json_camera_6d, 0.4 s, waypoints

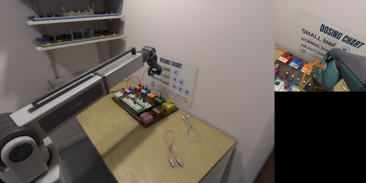R 107 -113 1096, -22 75 62, 82 -20 53, 0, tips 17 38 104, 19 60 104, 7 32 70, -8 29 65, -17 31 57. Base. Camera 693, -3 -87 -49
{"arm": {"position": [0.107, -0.113, 1.096], "rotation": [-0.523, -0.630, 0.574, 0.823, -0.198, 0.532], "gripper": 0.000, "thumb": [0.017, 0.038, 0.104], "index": [0.019, 0.060, 0.104], "middle": [0.007, 0.032, 0.070], "ring": [-0.008, 0.029, 0.065], "little": [-0.017, 0.031, 0.057]}, "base": [0.000, 0.000, 0.000]}

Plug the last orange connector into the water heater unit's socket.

{"arm": {"position": [0.123, -0.046, 1.216], "rotation": [-0.479, -0.788, 0.386, 0.805, -0.221, 0.550], "gripper": 0.000, "thumb": [0.023, 0.068, 0.075], "index": [0.026, 0.032, 0.077], "middle": [0.007, 0.032, 0.071], "ring": [-0.009, 0.029, 0.063], "little": [-0.016, 0.031, 0.058]}, "base": [0.000, 0.000, 0.000]}
